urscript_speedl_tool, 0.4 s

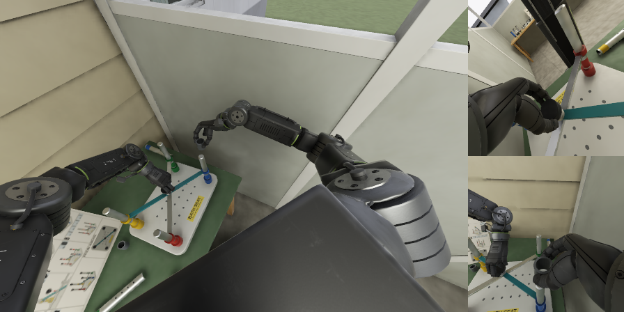R -132 470 385, -43 78 -45, -72 0 69, 27, tips 13 17 104, 20 55 105, 6 57 105, -8 36 47, -18 35 43. L -296 637 266, 0 100 0, -91 0 42, 33, tips 12 -16 104, 20 -62 105, 5 -61 105, -8 -35 47, -18 -35 43. Base. Camera 833, 0 83 57, 100 0 0

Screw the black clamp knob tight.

speedl(in_tool([0.000, 0.000, 0.000, 0.00, 0.00, 0.00]), a=5) # right
rq_move(218) # right
set_thumb([0.000, 0.000, 0.000]) # right
set_index([0.000, 0.000, 0.000]) # right
set_middle([0.000, 0.000, 0.000]) # right
set_ring([0.000, 0.000, 0.000]) # right
set_little([0.000, 0.000, 0.000]) # right
speedl(in_tool([0.002, 0.002, 0.001, 0.00, 0.00, 0.00]), a=5) # left
rq_move(191) # left
set_thumb([-0.006, 0.057, 0.012]) # left
set_index([0.003, -0.029, 0.006]) # left
set_middle([0.000, -0.027, 0.008]) # left
set_ring([0.001, 0.000, -0.002]) # left
set_little([0.000, 0.000, 0.000]) # left
set_base([0.000, 0.000, 0.000])
